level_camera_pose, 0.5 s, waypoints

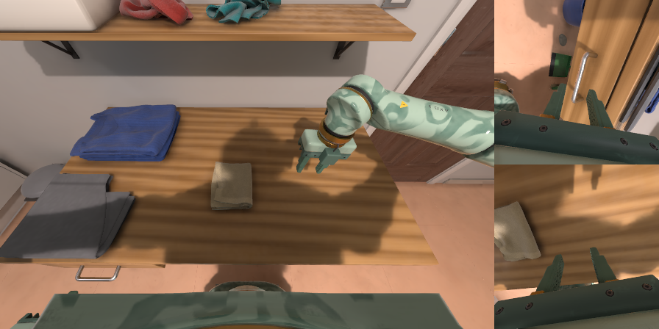R 172 404 278, -10 99 1, 99 10 1, 45. L -479 618 -24, -4 70 71, -1 -71 70, 36. Base. Head 0 54. Camera 1327, 0 81 58, 100 0 0
R543601320490599501599510501045 L380655244496570571499429570036 B500500500 E500500

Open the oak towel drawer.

R543601319 L381656244499571571499429571033
